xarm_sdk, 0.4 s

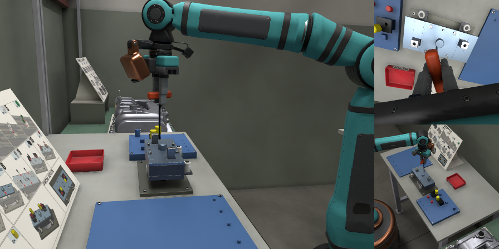R 586 -71 1114, 0 0 -100, -69 73 0, 17. Camera 450 753 1241, 7 -97 -23, -100 -8 3
arm.set_servo_cartesian([586.1, -71.0, 1113.8, 179.8, 0.1, -136.7])
arm.set_gripper_position(134)

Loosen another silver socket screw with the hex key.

arm.set_servo_cartesian([568.9, -61.4, 1116.1, 179.8, -0.1, -191.3])
arm.set_gripper_position(0)
